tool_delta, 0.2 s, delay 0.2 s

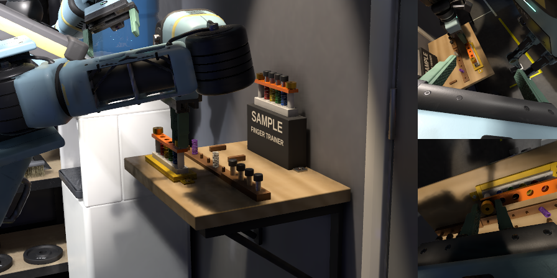R -66 360 1369, 0 100 0, -35 0 94, 28. L -228 184 1614, 14 61 -78, -91 38 14, 110. Camera 443, -1 25 97, 100 2 0

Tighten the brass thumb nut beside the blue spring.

R500500500500500418486 L501500500500500500500
